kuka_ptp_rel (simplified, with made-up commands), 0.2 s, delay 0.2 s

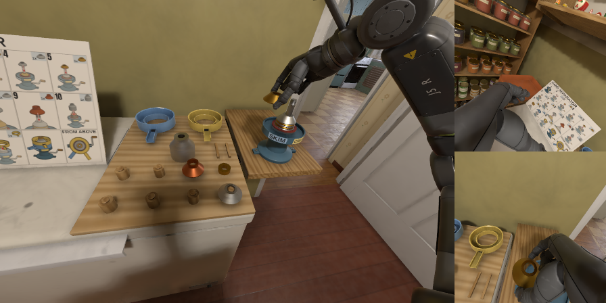R joints 130 63 -71 103 -96 90 -109, 552 -291 196, 17 38 -91, 92 -39 1, 36, tips 15 11 124, 15 80 126, 6 45 67, -10 41 59, -22 40 54. L joints 68 129 30 109 114 -94 112, 257 344 423, 82 -35 -46, -40 -92 -1, 96, tips 15 12 123, 21 -106 124, 4 -106 125, -13 -107 122, -28 -104 102. Torso joints 107. Base. Head -20 24. Camera 229 -32 330, 70 -31 -64, -33 -94 10

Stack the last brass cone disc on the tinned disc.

R: PTP_REL {A1 -0.27, A2 1.22, A3 0.17, A4 -1.99, A5 -0.12, A6 -0.11, A7 -2.69}
R: GRIP(20.7)
